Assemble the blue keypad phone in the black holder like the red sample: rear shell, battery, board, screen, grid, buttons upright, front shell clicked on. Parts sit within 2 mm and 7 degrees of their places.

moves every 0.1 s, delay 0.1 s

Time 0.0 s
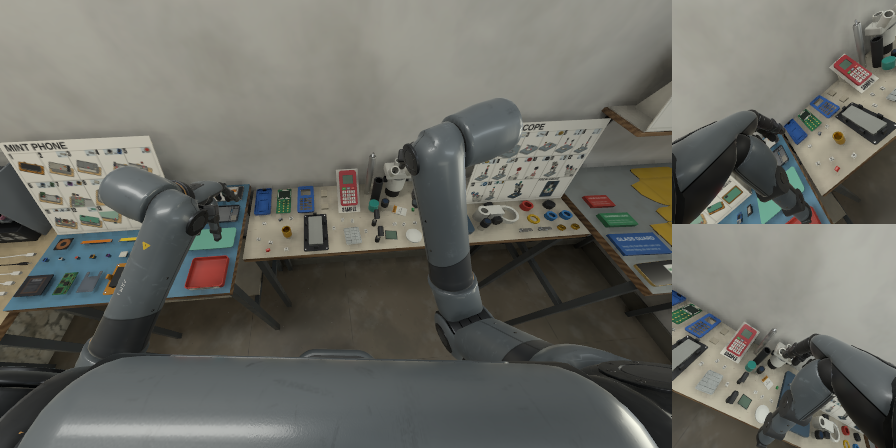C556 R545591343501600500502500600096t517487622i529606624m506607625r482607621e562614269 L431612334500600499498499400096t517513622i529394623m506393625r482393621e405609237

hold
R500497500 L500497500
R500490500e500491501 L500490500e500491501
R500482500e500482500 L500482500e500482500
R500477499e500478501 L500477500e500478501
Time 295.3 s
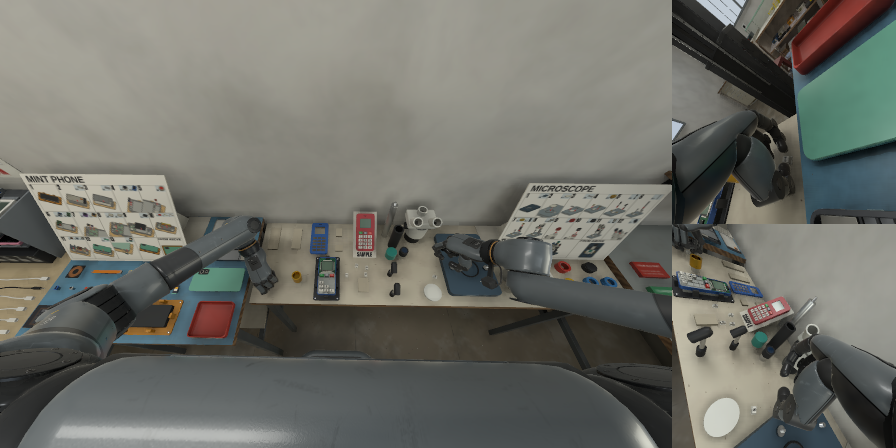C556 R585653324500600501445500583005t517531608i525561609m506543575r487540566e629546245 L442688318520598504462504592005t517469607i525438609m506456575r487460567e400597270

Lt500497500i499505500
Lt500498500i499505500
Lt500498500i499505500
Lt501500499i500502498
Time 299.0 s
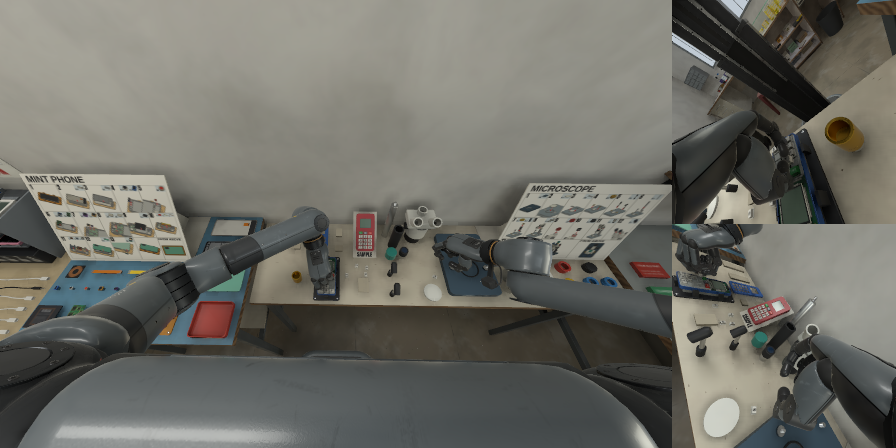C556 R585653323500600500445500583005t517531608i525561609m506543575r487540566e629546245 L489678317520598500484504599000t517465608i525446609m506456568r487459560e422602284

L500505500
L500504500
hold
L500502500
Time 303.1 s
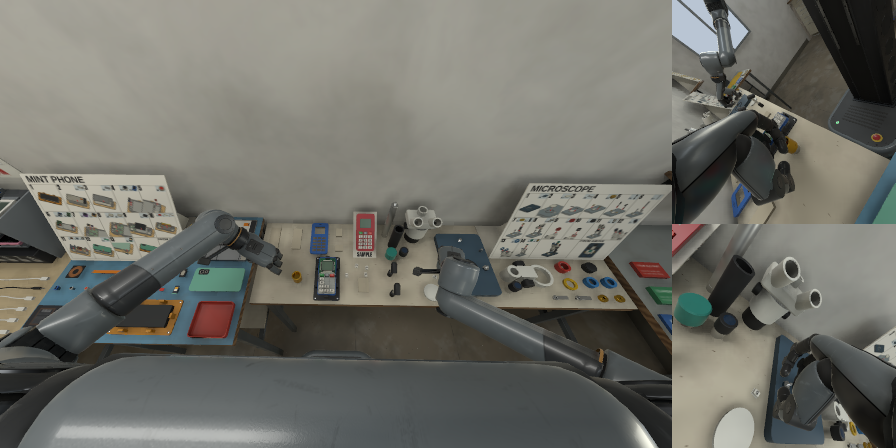C556 R588668323523597495539496592005t517531608i525561609m506543575r487540566e618587234 L447664322506599510405502530002t517467608i525440609m506456575r487460567e389592253

R500513502497524494500e474532516 L462492505497472500500
R500513502497524494500e472528518 L462493505497473500500
R501513502496524494500e472525520 L462493505498472500500
R501513502496523495500e472522521 L462493504498472500500
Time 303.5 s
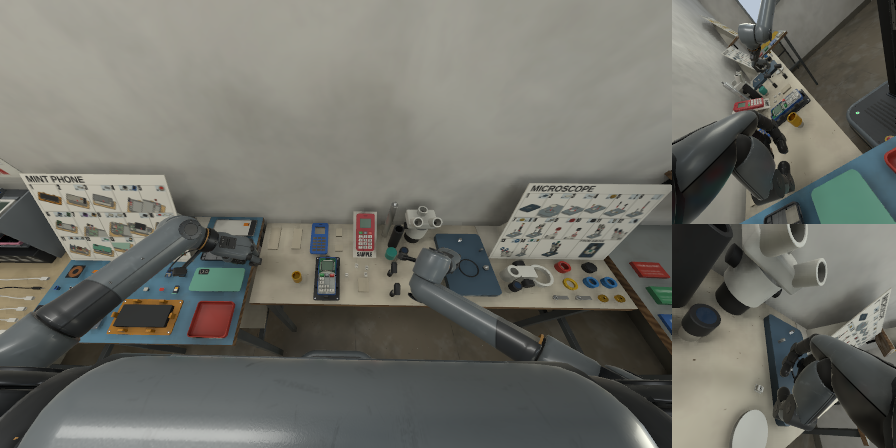C556 R588674323527594481570494572005t517531608i525561609m506543575r487540566e607601240 L430660324501600507401502488002t517467608i525440609m506456575r487460567e383586241

R501513502496520496500e474517520 L462493504497472500500
R500513502496517497500e478512517 L462492505498472500500
R500513501498510498500 L462492505498472499500
R500512500499504499500 L463492504498473499500
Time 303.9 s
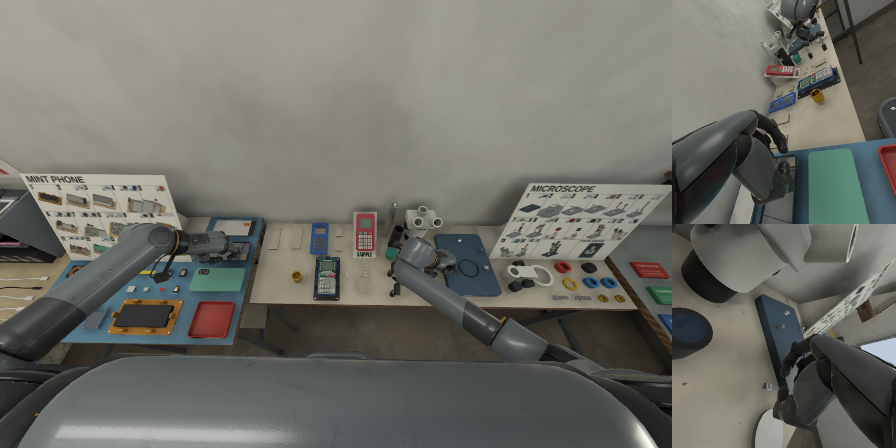C556 R589679323525592469587494549005t517531608i525561609m506543575r487540566e596609248 L413657325499600504415501447002t518467608i525440609m506456575r487460567e380581232

R500507500 L467493503498476499500
R500502500 L473495502499481499500
L481497502499486500500
L488498502499491500500
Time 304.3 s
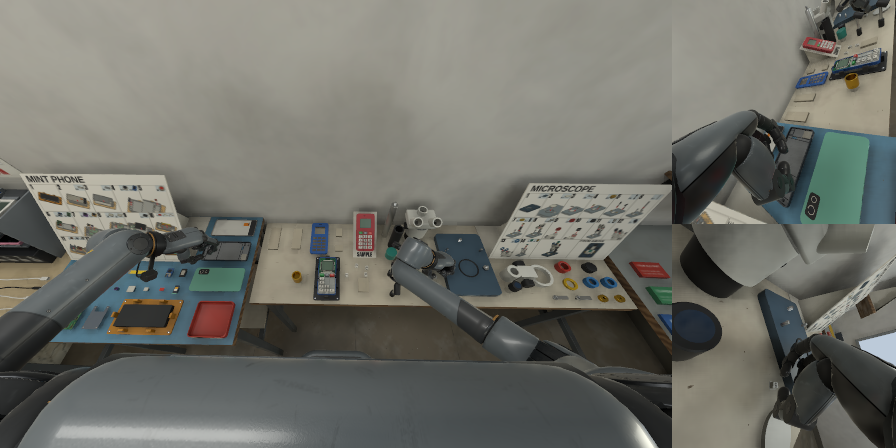C556 R589682323525591468588493548005t517531608i525561609m506543575r487540566e593610250 L399654327500600501437501422002t517467608i525440609m506456575r487460567e380578226

L495499501
hold
hold
R502500500500499499500
R503500500500497499500
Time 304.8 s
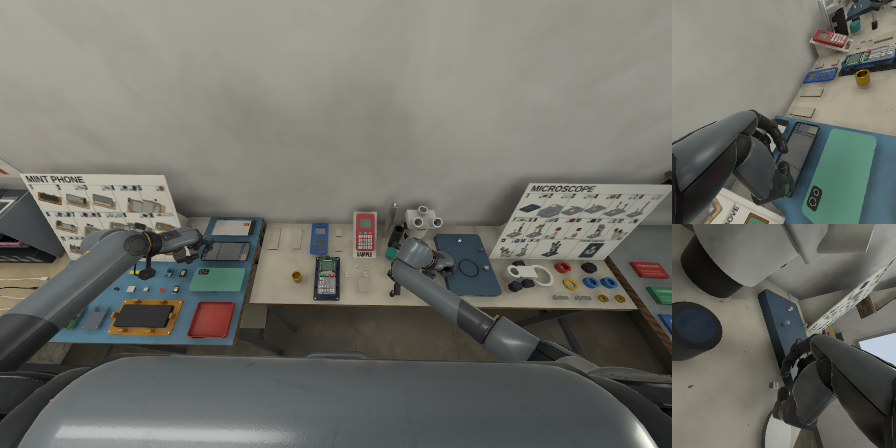C556 R589682323525591468588493548005t517531608i525561609m506543575r487540566e593610249 L397654327500600500442500419002t518467608i525440609m506456575r487460567e380578225

R502500499501497500500
R502500499501498500500
hold
hold
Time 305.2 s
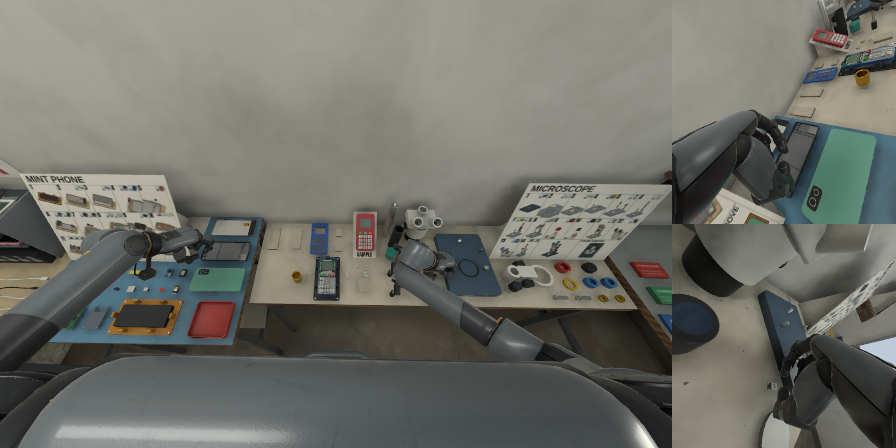C556 R590682323526591469586492551005t517531608i525561609m506543575r487540566e595609248 L397654327500600500442500419002t518467608i525440609m506456575r487460567e380578225

hold
R500502499
R501504499499501501500
R501505499
R500505500500501500500
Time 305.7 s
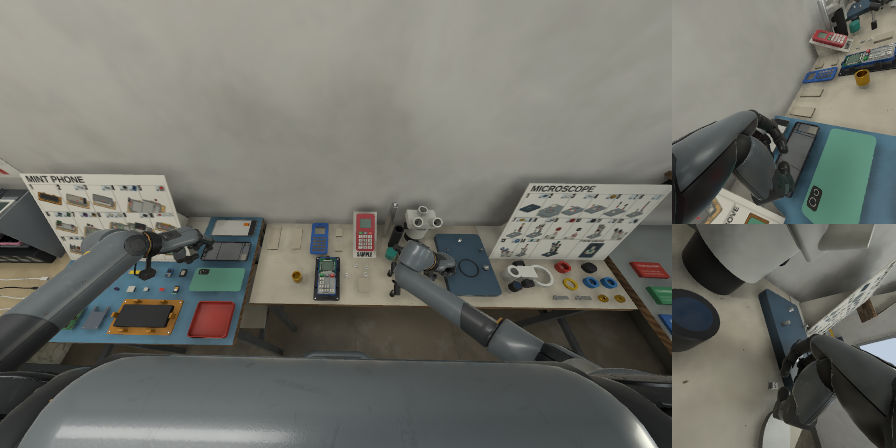C556 R590683323526591469586493551005t517531608i525561609m506543575r487540566e594609248 L398654327500600500442500419002t518467608i525440609m506456575r487460567e380578225

R500505500
R501506500
R500500500i500501500
hold
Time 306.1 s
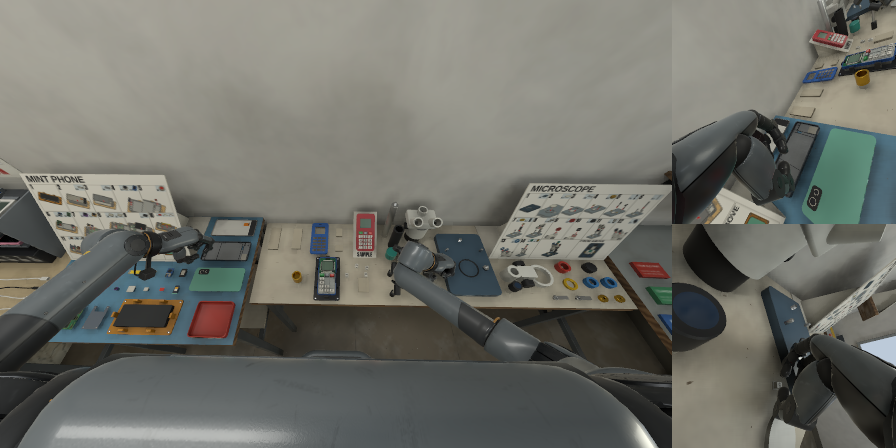C556 R590685323526591469586493550005t517531608i525560609m506543575r487540566e594610249 L398654327500600500442500419002t518467608i525440609m506456575r487460567e380578225

hold
R501500500
hold
hold
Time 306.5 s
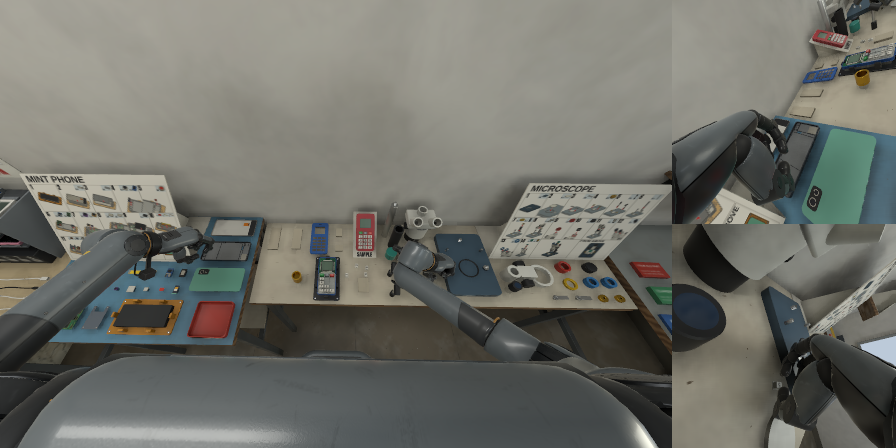C556 R590684323526591469586493550005t517531608i525561609m506543575r487540566e593610249 L397654327500600500442500419002t518467608i525440609m506456575r487460567e380578225

R501499499
hold
R501499500
hold
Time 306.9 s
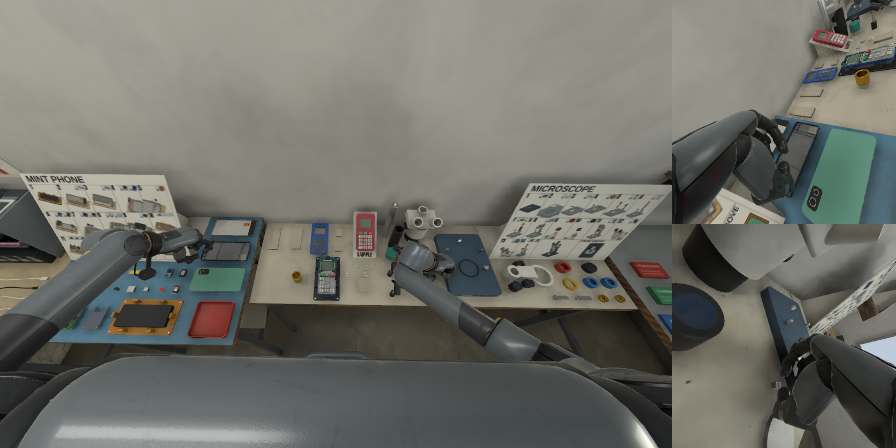C556 R590684322526591468586493550005t517531608i525561609m506543575r487540566e594610249 L398654327500600500442500419002t518467608i525440609m506456575r487460567e380578225

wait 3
R501500500i500501501
R501502500500501500500
R501504500i500502501
R500500500500500500500
R501499499
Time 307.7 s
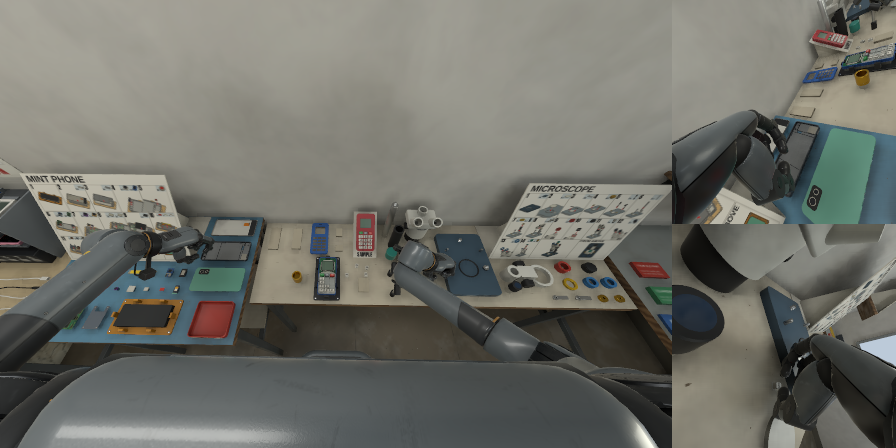C556 R591684323526591469587492549005t517531608i525561609m506543575r487540566e594610249 L398654327500600500442500419002t518467608i525440609m506456575r487460567e380578225

hold
R501500500
hold
Ri500502500
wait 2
R501499500
hold
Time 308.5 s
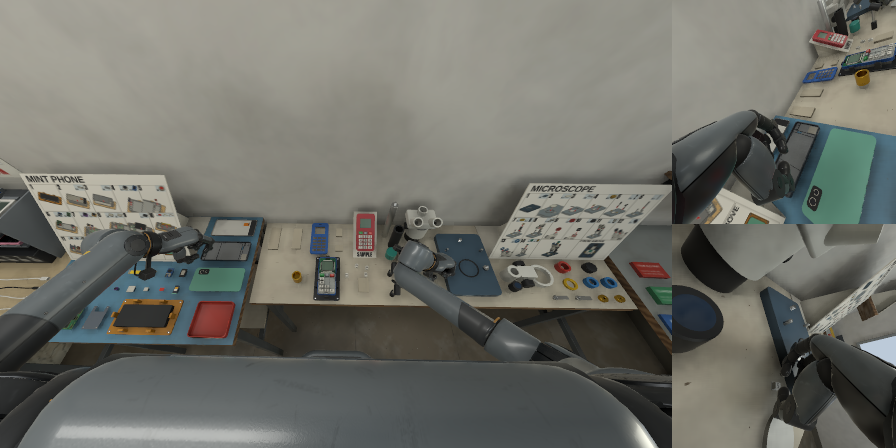C556 R590684323526591468586493550005t517531608i525561608m506543575r487540566e594610249 L398654327500600500442500419002t518467608i525440609m506456575r487460567e380578225

Ri500502501
hold
hold
R501492500
R501486500
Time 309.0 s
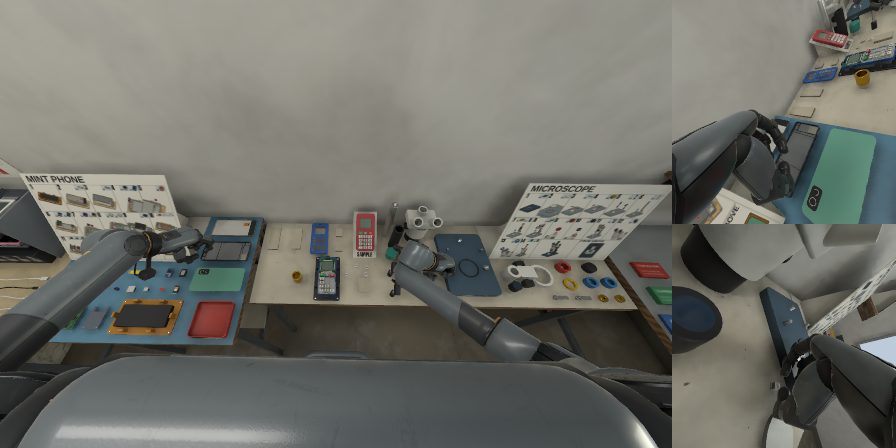C556 R590684323526591468586493550005t517531608i525562609m506543575r487540566e594610249 L398654327500600500442500419002t518467608i525440609m506456575r487460567e380578225

R500490500
Ri500499500
hold
R500500500
hold
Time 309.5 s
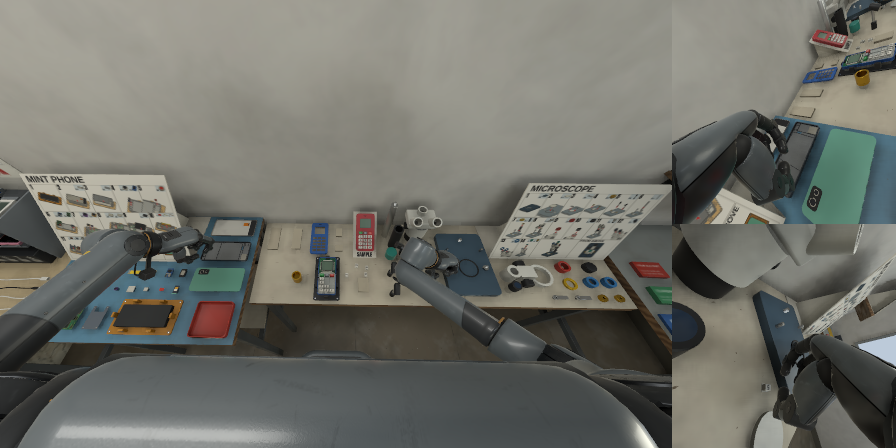C556 R591680323526591468587493550006t517531608i525562609m506543575r487540566e595609248 L398654327500600500442500419002t517467608i525440609m506456575r487460567e380578225

R499504499
R499507499
R499505500
R499502501500500501500
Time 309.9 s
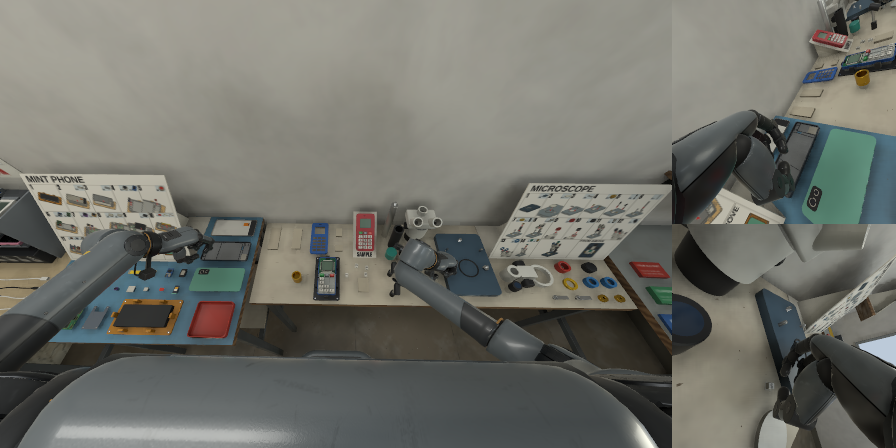C556 R590682322526591468587493550006t517531608i525562609m506543575r487540566e594609248 L397654327500600500442500419002t518467608i525440609m506456575r487460567e380578225

hold
hold
hold
R500502499500497499500
R500505499500495499500
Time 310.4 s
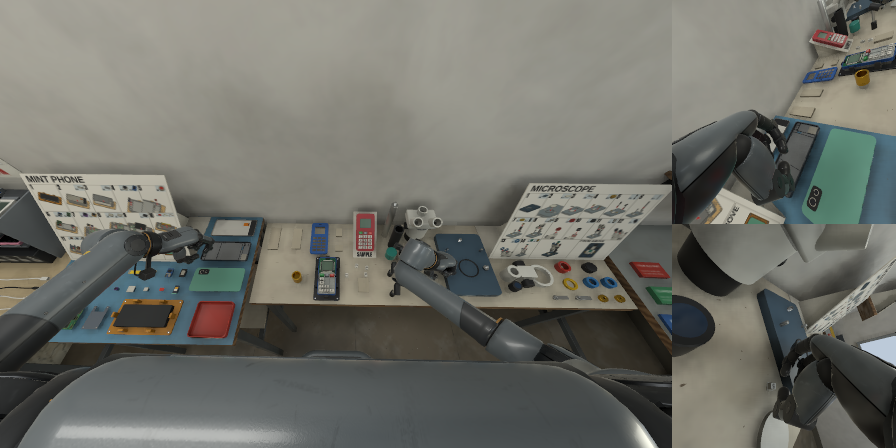C556 R590682323525591468587494550006t517531608i525562609m506543575r487540566e594610248 L397654327500600500442500419002t518467608i525440609m506456575r487460567e380578225

R500506500500496500500
R500506500
R500505500
R500505500
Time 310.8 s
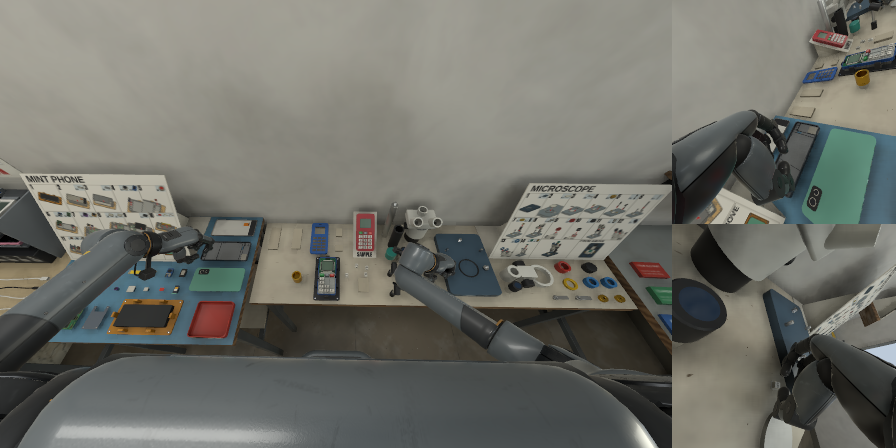C556 R590684323527591470584493554006t517531608i525562609m506543575r487540566e594609248 L397654327500600500442500419002t518467608i525440609m506456575r487460567e380578225

R500506500
R500499500
R501497500
hold
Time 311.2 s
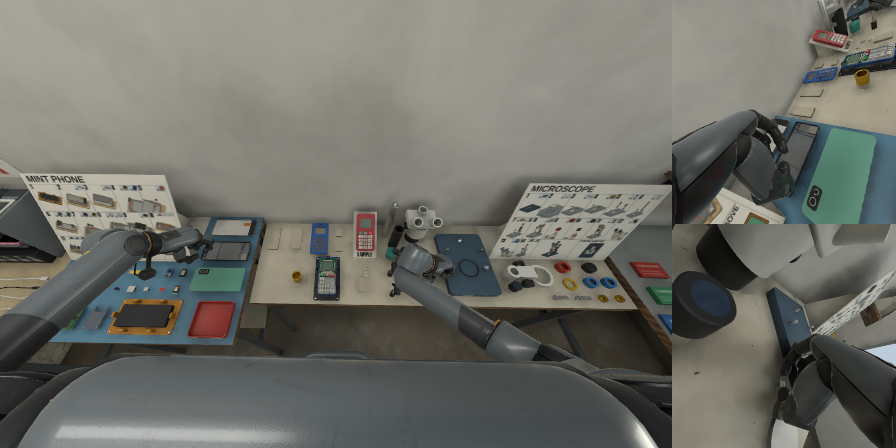C556 R590685323527591470584493554006t517531608i525562609m506543575r487540566e594610248 L398654327500600500442500419002t517467608i525440609m506456575r487460567e380578225

hold
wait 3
R500499500i500500499
hold
hold
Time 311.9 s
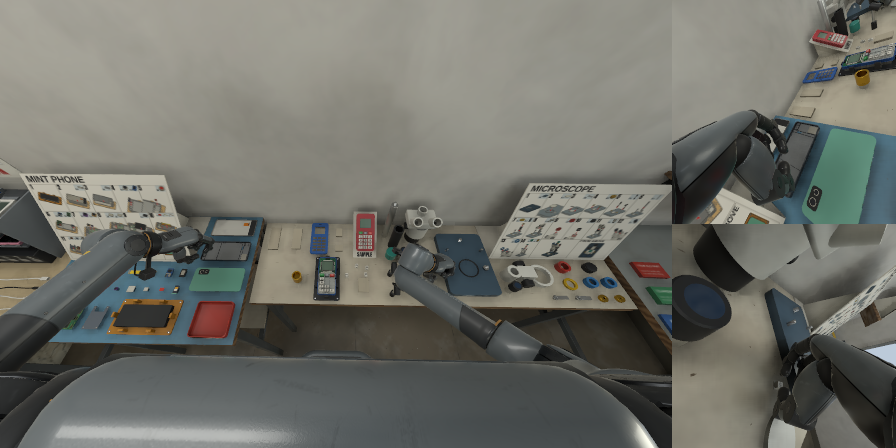C556 R590685323527591470584493554006t517531608i525562609m506543575r487540566e594610248 L398654327500600500442500419002t518467608i525440609m506456575r487460567e380578225

hold
Ri500500501
hold
R501501500
R501503500
R500505499
R500499500
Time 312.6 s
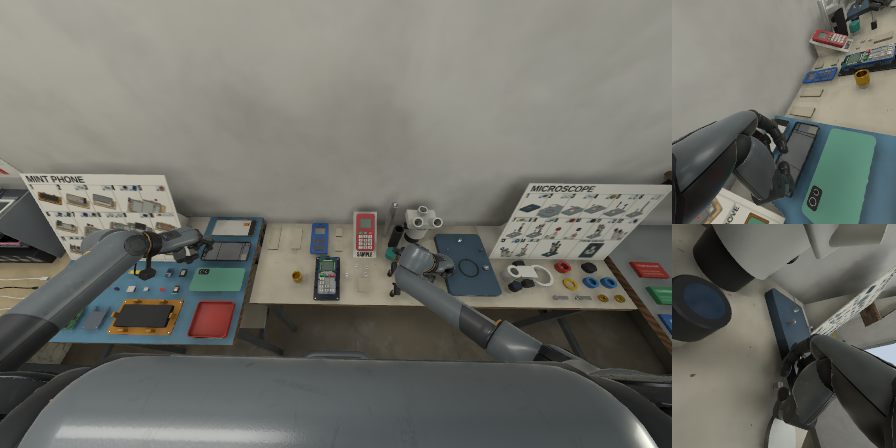C556 R590685323527591470584493554005t517531608i525561609m506543575r487540566e594610248 L398654327500600500442500419002t517467608i525440609m506456575r487460567e380578225

hold
hold
hold
hold
hold
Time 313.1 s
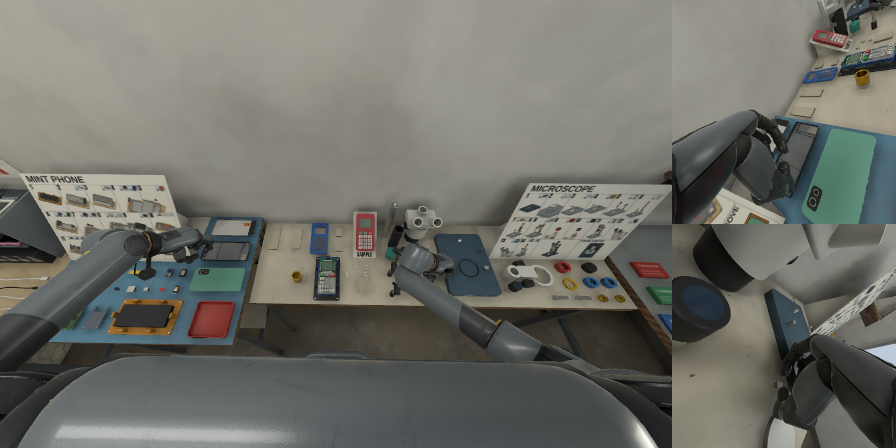C556 R590685323527591470584493554005t517531608i525562609m506543575r487540566e594610248 L398654327500600500442500419002t517467608i525440609m506456575r487460567e380578225

hold
R500499499
hold
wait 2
R500492501
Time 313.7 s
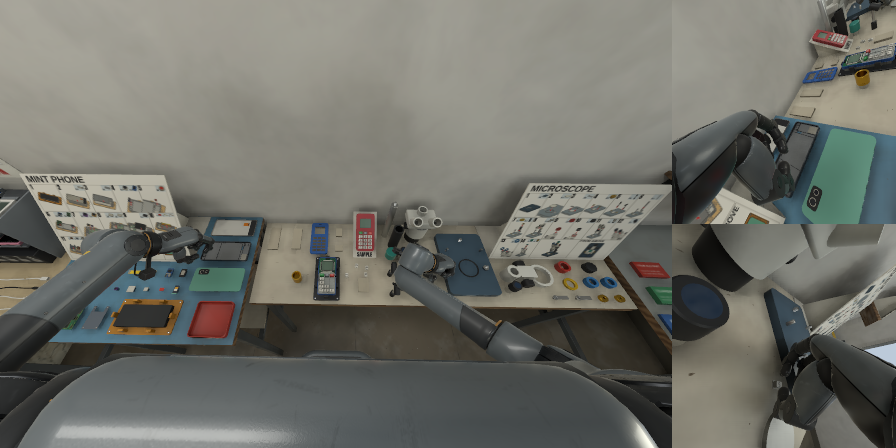C556 R590685322527591470584493554005t517531608i525562609m506543575r487540566e594610248 L397654327500600500442500419002t518467608i525440609m506456575r487460567e380578225

R500485501
R500489500
hold
hold
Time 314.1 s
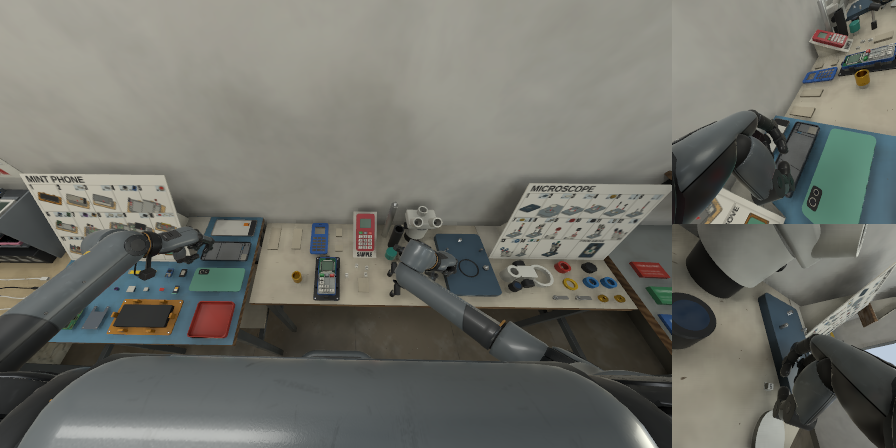C556 R590681323527591470584493554005t517531608i525562609m506543575r487540566e595609247 L397654327500600500442500419002t518467608i525440609m506456575r487460567e380578225

R501500500
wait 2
R500502500
R500504500
R499504500
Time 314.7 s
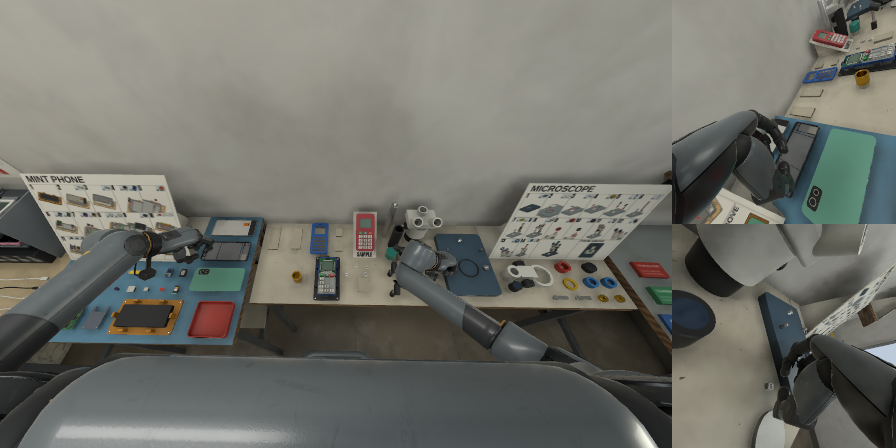C556 R590681323527591470584493554005t517531608i525562609m506543575r487540566e595609247 L397654327500600500442500419002t518467608i525440609m506456575r487460567e380578225

hold
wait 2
R500501500
R500503501500502500500
R500505501501503500500
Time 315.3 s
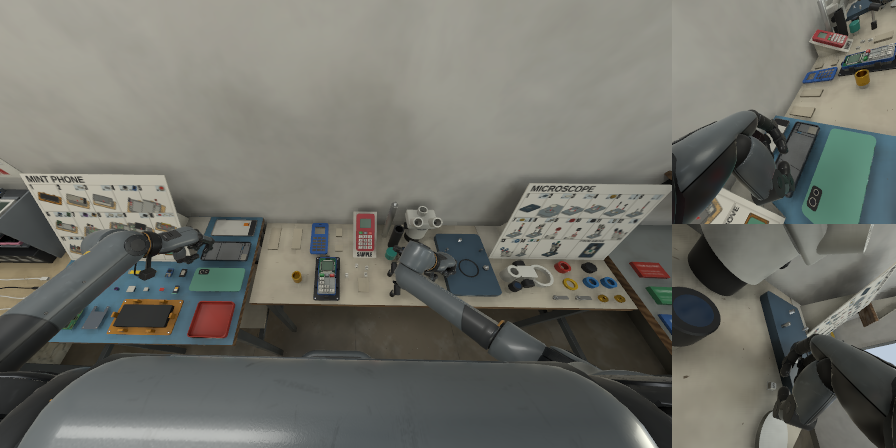C556 R590682323527591470584493554005t517531608i525562609m506543575r487540566e595609247 L397654327500600500442500419002t518467608i525440609m506456575r487460567e380578225

R500506500
R500506499500501500500
R501505500
R501505500
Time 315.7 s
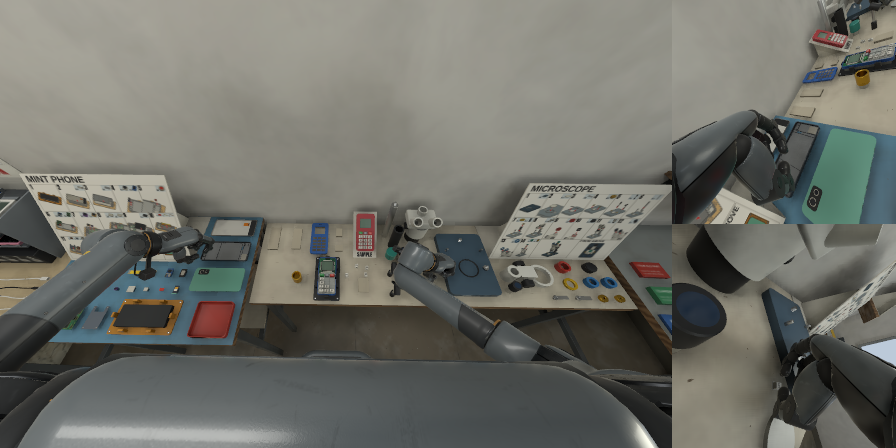C556 R590685323526592469585493551005t517531608i525562609m506543575r487540566e593610248 L398654327500600500442500419002t518467608i525440609m506456575r487460567e380578225

R500499500
Ri500501500
hold
hold
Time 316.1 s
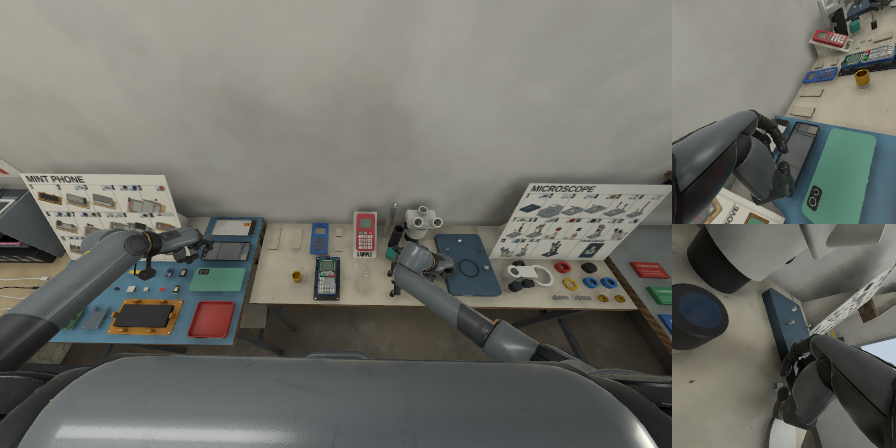C556 R590685323526591469586493551005t517531608i525562609m506543575r487540566e593610248 L398654327500600500442500419002t518467608i525440609m506456575r487460567e380578225

hold
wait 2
R501499500
hold
hold
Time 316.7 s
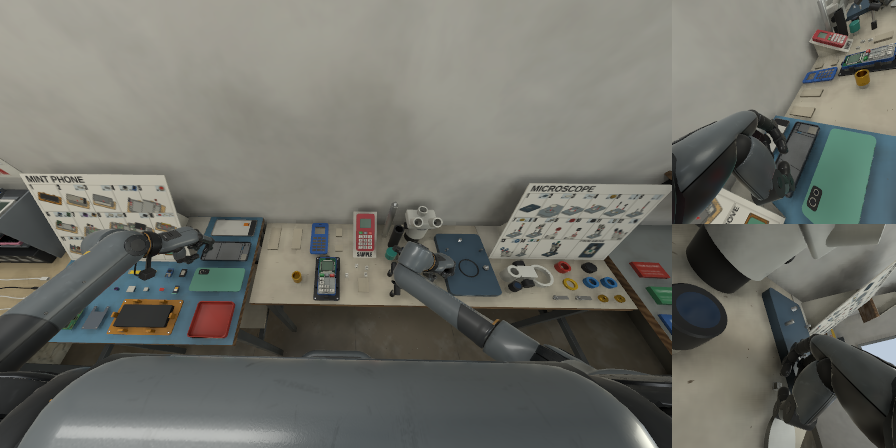C556 R590684323526592469586493551005t517531608i525562609m506543575r487540566e593610248 L397654327500600500442500419002t518467608i525440609m506456575r487460567e380578225

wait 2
R500500499499500500500
R500501499
R500504499
R500506499
R500499500
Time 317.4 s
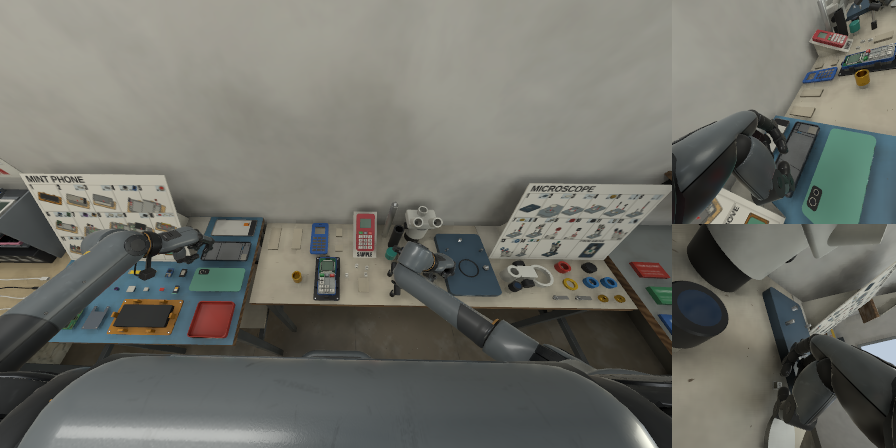C556 R590685323526591469585493552005t517531608i525561609m506543575r487540566e593610248 L398654327500600500442500419002t518467608i525440609m506456575r487460567e380578225

R501497500
hold
hold
hold
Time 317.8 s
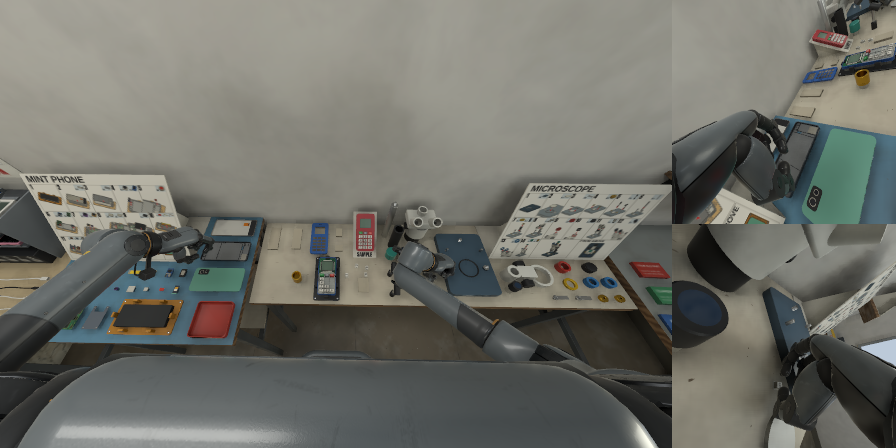C556 R590685323526591469585493552005t517531608i525562609m506543575r487540566e593610248 L398654327500600500442500419002t518467608i525440609m506456575r487460567e380578225

hold
hold
R500499500
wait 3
R500492500
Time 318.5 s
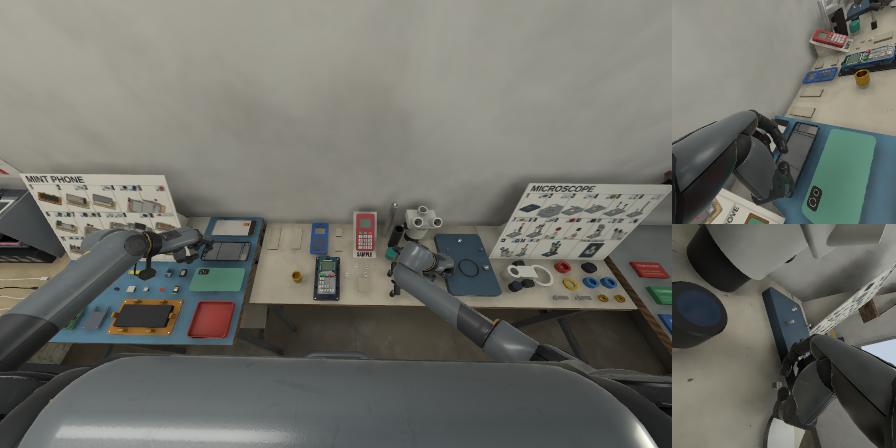C556 R590684323526591468585493551005t517531608i525562609m506543575r487540566e593610248 L397654327500600500442500419002t518467608i525440609m506456575r487460567e380578225

R501486500
R501489500
hold
hold
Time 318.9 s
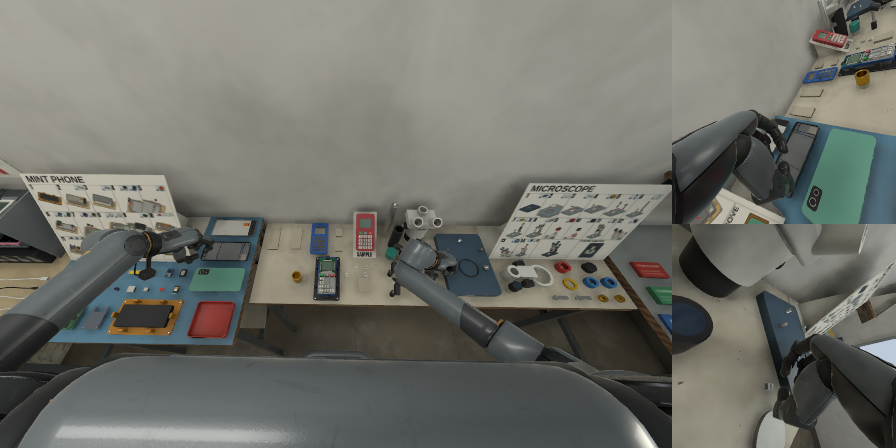C556 R590680323526591469585493551005t517531608i525562609m506543575r487540566e594610247 L397654327500600500442500419002t518467608i525440609m506456575r487460567e380578225

hold
R500494500
R500488500
R500482499
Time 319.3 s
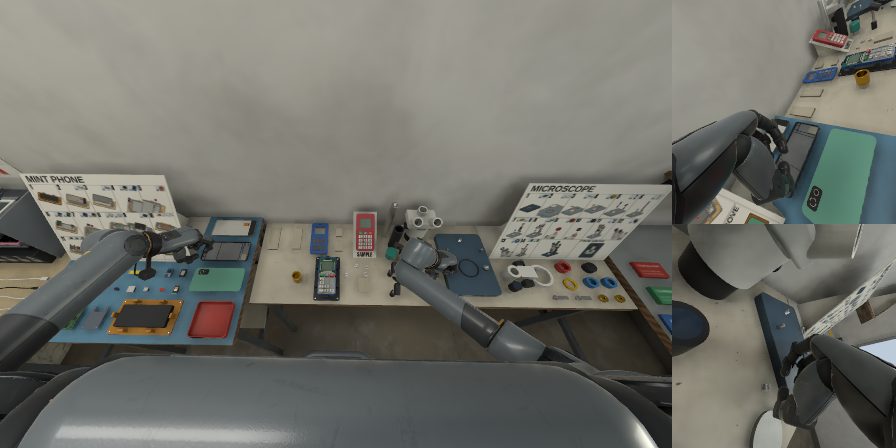C556 R590679323526591469585493551005t517531608i525562609m506543575r487540566e594610247 L397654327500600500442500419002t518467608i525440609m506456575r487460567e380578225

R500480499
R500484500
R500489500
hold
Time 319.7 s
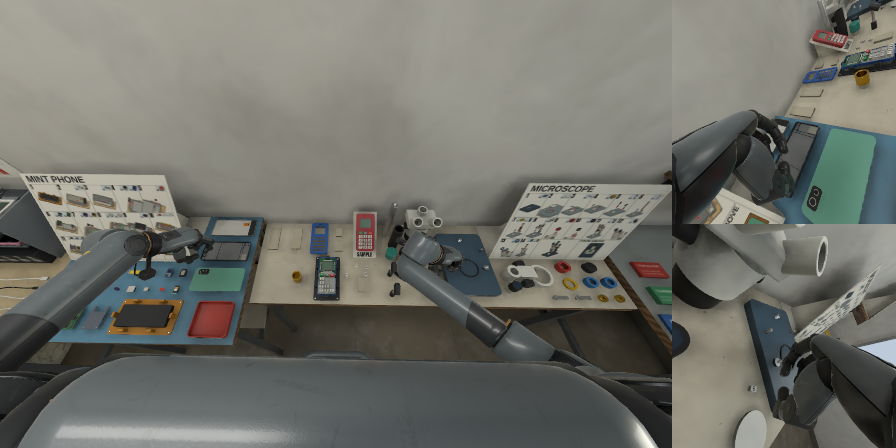C556 R590671323526591469585493551005t517531608i525562609m506543575r487540566e596609246 L397654327500600500442500419002t518467608i525440609m506456575r487460567e380578225

R500499500
hold
hold
Rt504502501i500503502m500500501
Rt524514502i502519509m500500514r500499507
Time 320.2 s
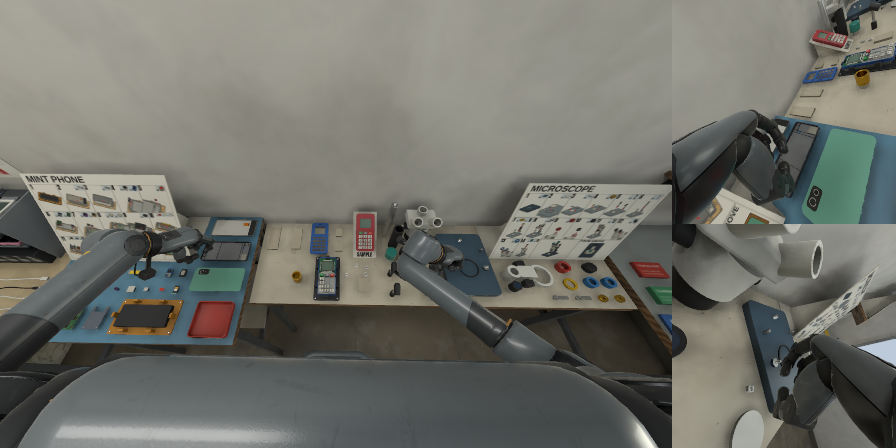C556 R590670322526591468586493551005t517531608i525562609m506543575r487540566e596609246 L397654327500600500442500419002t518467608i525440609m506456575r487460567e380578225

Rt542530496i505552506m500529544r500509533
Rt545547482i507571490m500581543r497550552
Rt525555469i506556483m500602516r492593532
Rt501547469m500580488r491595498
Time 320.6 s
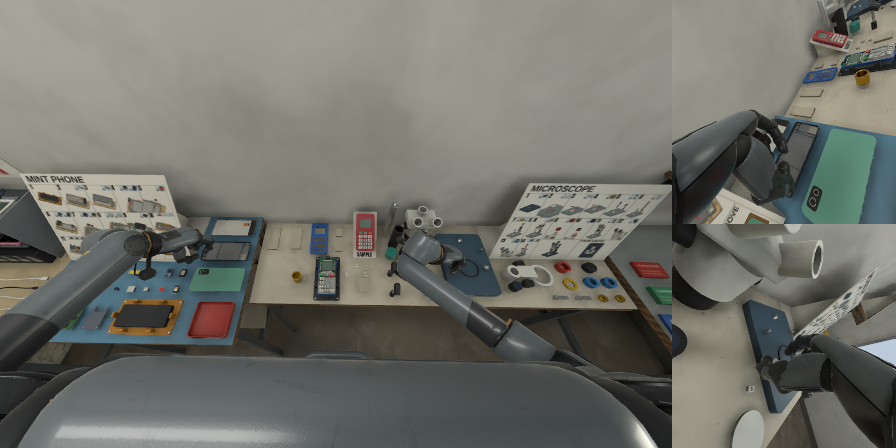C556 R590670323526591468586493551017t558556606i530609617m506568618r487548600e596609246 L397654327500600500442500419002t518467608i525440609m506456575r487460567e380578225

Rt490528480i501509492r494561477
Rt493509494i500502498m500508493
Rt494498504i499495505m500478513r500496503
Rt493489512i498485513m500421512r505453522
